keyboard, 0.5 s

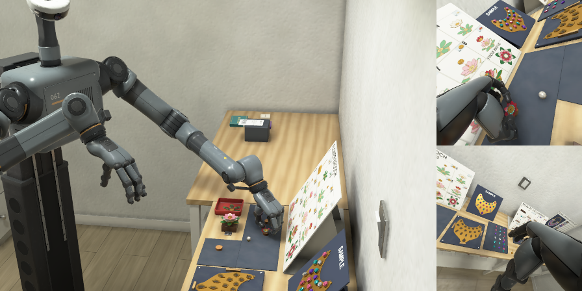R -251 611 1215, 0 100 0, 84 0 -55, 96, tips 17 -13 122, 29 106 123, 6 107 125, -18 107 121. L 147 957 1567, 0 100 1, -68 -1 73, 13, tips 17 -24 108, 25 -64 110, 6 -44 75, -13 -40 66. Base. Camera 967, -1 38 92, 100 2 0

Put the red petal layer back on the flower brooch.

L> x13 thumb 1 -2 0 index 0 3 -1 middle 0 0 -3 ring 0 0 -3
